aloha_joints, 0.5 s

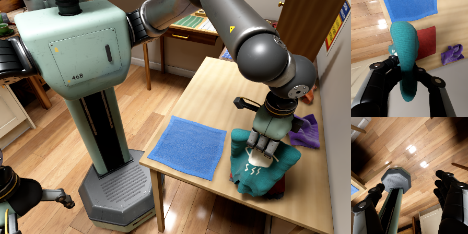R joints 135 47 -127 114 -77 26 -119, 480 -279 1006, -1 0 -100, 0 -100 0, 112, tips 0 -66 145, 23 64 147, 0 64 147, -23 64 147. L joints 127 7 -147 59 -81 49 49, 647 265 1068, -5 22 -98, -26 94 22, 4, tips 0 10 145, 23 -16 147, 0 -11 148, -23 -16 147. Torso joints 675. Base. Camera 804 -136 1508, -58 41 -70, 57 82 1
[2.215, 0.114, -2.563, 1.028, -1.420, 0.853, 0.848, 0.03, 0.000, 0.010, 0.145, 0.023, -0.016, 0.147, 0.000, -0.011, 0.148, -0.023, -0.016, 0.147, 2.349, 0.822, -2.209, 1.995, -1.338, 0.448, -2.084, 0.89, 0.000, -0.066, 0.145, 0.023, 0.064, 0.147, 0.000, 0.064, 0.147, -0.023, 0.064, 0.147, 0.675, 0.000, 0.000, 0.000]

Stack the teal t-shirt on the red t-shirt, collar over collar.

[2.132, 0.166, -2.529, 0.865, -1.349, 0.937, 1.025, 0.00, 0.000, 0.007, 0.145, 0.023, -0.015, 0.147, 0.000, -0.007, 0.147, -0.023, -0.016, 0.147, 2.347, 0.823, -2.210, 1.996, -1.336, 0.446, -2.084, 0.89, 0.000, -0.066, 0.145, 0.023, 0.064, 0.146, 0.000, 0.064, 0.146, -0.023, 0.064, 0.147, 0.676, 0.000, 0.000, 0.000]
